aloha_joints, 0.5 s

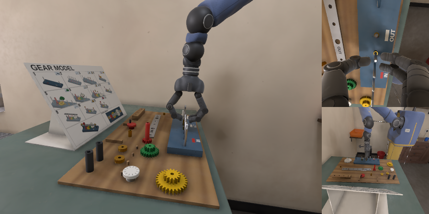R joints -4 121 -24 125 -50 9 -51, 459 -638 78, 1 -1 -100, -100 9 -1, 22, tips 0 -23 159, 15 21 160, -15 21 160. Torso joints 604. Base. Camera 543 -32 272, 3 -97 -24, -100 -4 6
[-0.076, 2.109, -0.411, 2.186, -0.872, 0.163, -0.897, 0.14, 0.000, -0.023, 0.159, 0.015, 0.021, 0.160, -0.015, 0.021, 0.160, 0.604, 0.000, 0.000, 0.000]

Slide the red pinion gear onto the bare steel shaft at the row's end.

[-0.212, 2.152, -0.147, 2.136, -0.944, 0.269, -0.807, 0.18, 0.000, -0.026, 0.159, 0.015, 0.024, 0.160, -0.015, 0.024, 0.160, 0.603, 0.000, 0.000, 0.000]
